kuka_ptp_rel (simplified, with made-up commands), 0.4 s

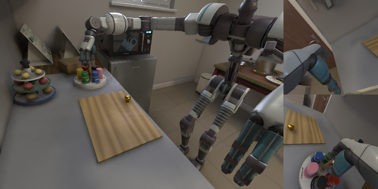R joints 86 76 -61 81 106 -59 -41, 727 -585 964, 0 0 -100, 79 61 0, 24, tips 21 36 153, 30 80 154, 5 81 154. L joints 82 60 -42 115 56 -86 42, 721 318 1079, 0 0 -100, -100 0 0, 119, tips 22 14 152, 30 -130 154, 6 -130 154. Torso joints 457. Base. Camera 1030 312 1311, -56 -63 -53, -78 61 10

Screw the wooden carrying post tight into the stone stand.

R: PTP_REL {A1 6.09, A2 -12.16, A3 1.41, A4 -19.76, A5 4.78, A6 -31.43, A7 -43.14}
R: GRIP(24.8)
R: SET_thumb({thumb_x -0.2, thumb_y -1.1, thumb_z 0.0})
L: PTP_REL {A1 0.22, A2 0.06, A3 0.15, A4 0.10, A5 0.14, A6 -0.15, A7 -0.01}
SET_torso({t1 -1.6})
